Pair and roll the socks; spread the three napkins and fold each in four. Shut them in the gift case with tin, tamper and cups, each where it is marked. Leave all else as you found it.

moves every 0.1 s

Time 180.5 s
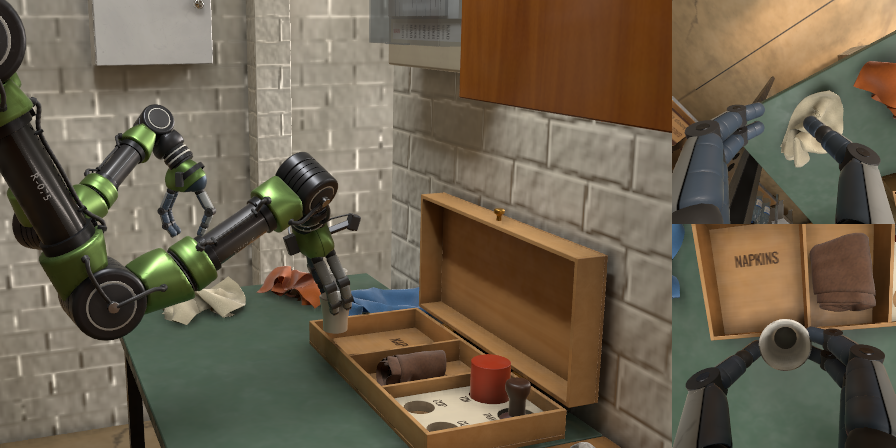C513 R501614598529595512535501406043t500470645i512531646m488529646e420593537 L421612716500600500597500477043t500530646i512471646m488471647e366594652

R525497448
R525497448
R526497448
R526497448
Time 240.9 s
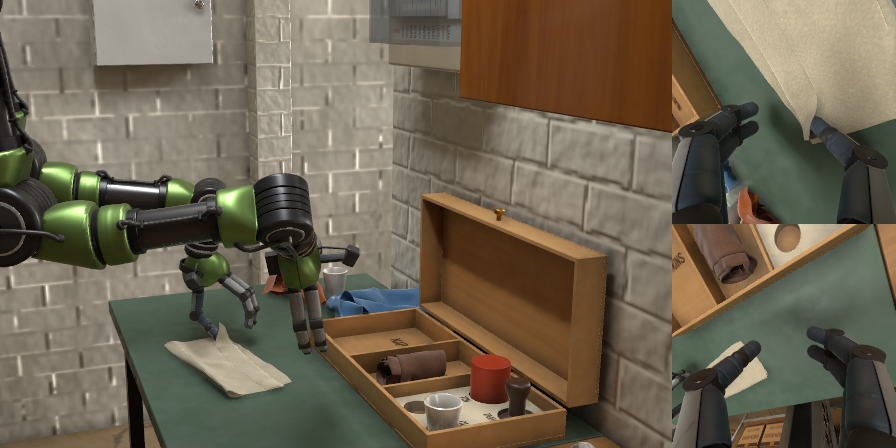C513 R493610550516597520501520402051t500465645i512533647m488533647e398562519 L454638633542590490413543522055t500537645i512464647m488464647e362561624

L516499484
L514499483
L514499483
L513499482
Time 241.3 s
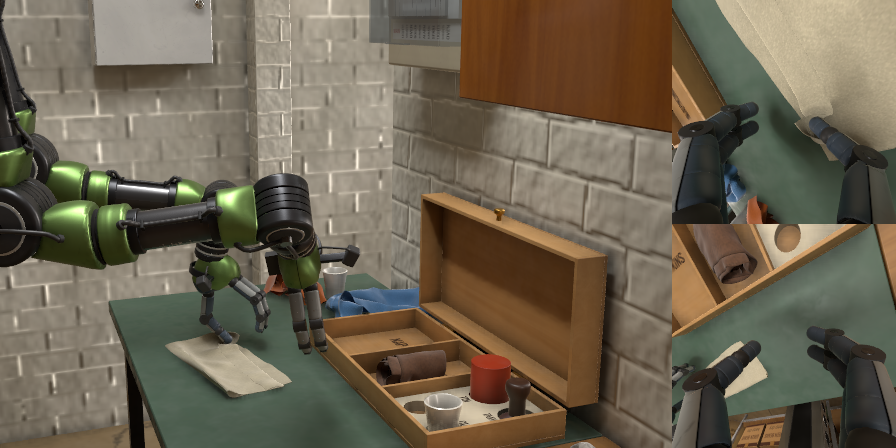C513 R493610550516597520501520402051t500465645i512533647m488533647e398562519 L460638628542590490413543522055t500537645i512464647m488464647e367561624

L512499482
L512499482
L511499482
L511499481
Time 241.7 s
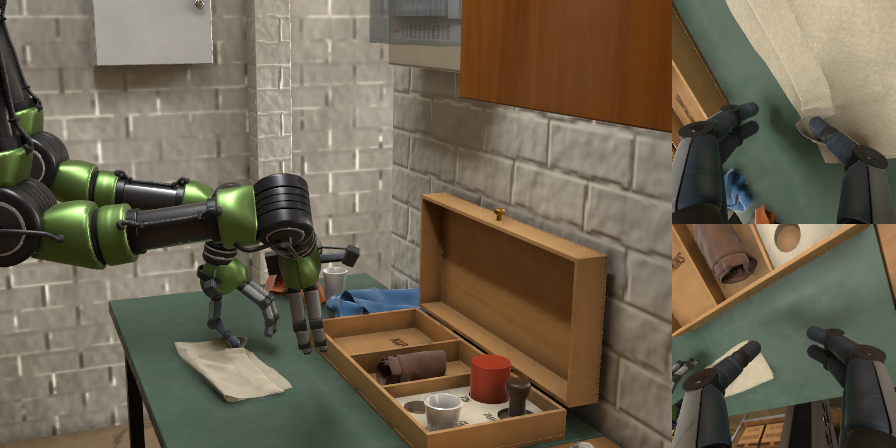C513 R493610550516597520501520402051t500465645i512533647m488533647e398562519 L464638622542590490413544522056t500537645i512464647m488464647e371560623

L511499481
L511500480
L510500482
L508499485
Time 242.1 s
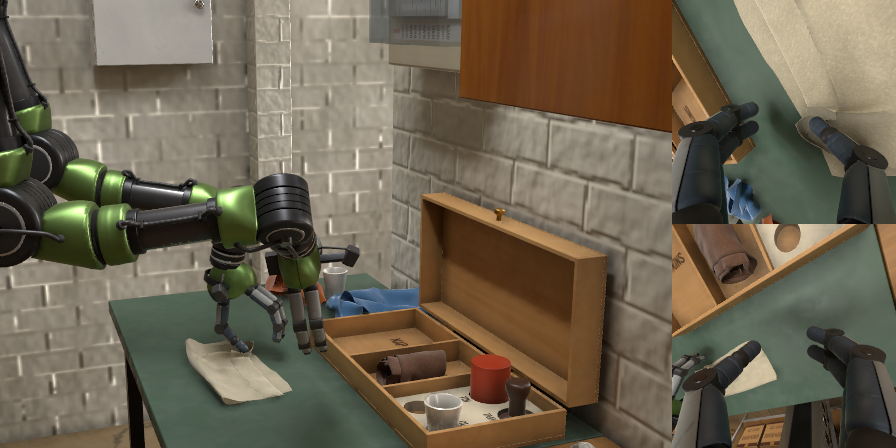C513 R493610549516597520501520402051t500465645i512533647m488533647e398562519 L468638615542590490413543522055t500537645i512464647m488464647e375559621

L504499490
L502499495
hold
hold
hold
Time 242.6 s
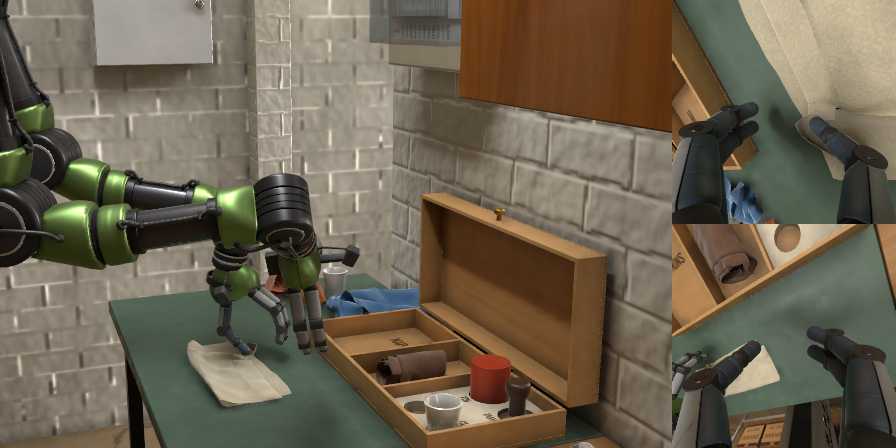C513 R493610549516597520501520402051t500465645i512533647m488533647e398562519 L469638613542590490413544522055t500537645i512464647m488464647e377558621

L499500501500497500500t500495500i500505500m500505500
L499500503500494500500
L498500504500490500500t500495500i500505500m500505500
L497501504500488500500t500495500i500505500m500505500
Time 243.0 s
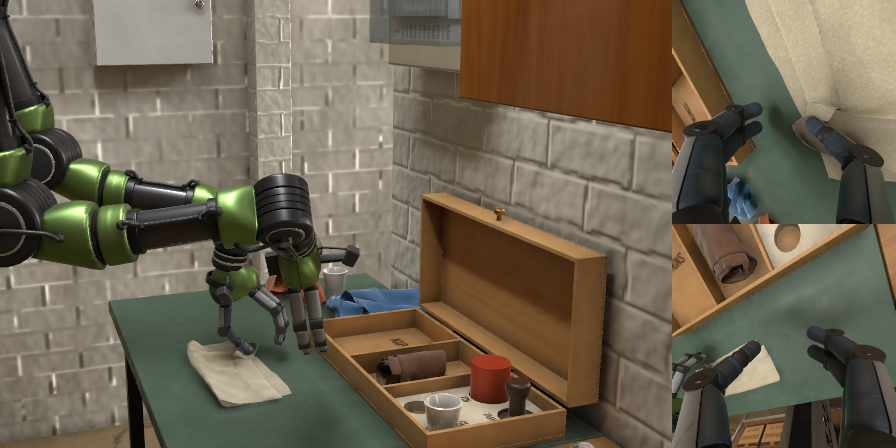C513 R493610549516597520501520402051t500465645i512533647m488533647e398562519 L469638614543590493411543515046t500532645i512469647m488469647e377558621

L496501504500488500500t500495500i500505500m500505500
L496501504500488500500t500495500i500505500m500505500
L496501504500488500500t500495500i500505500m500505500
L495501503500489500500t500495500i500505500m500505500
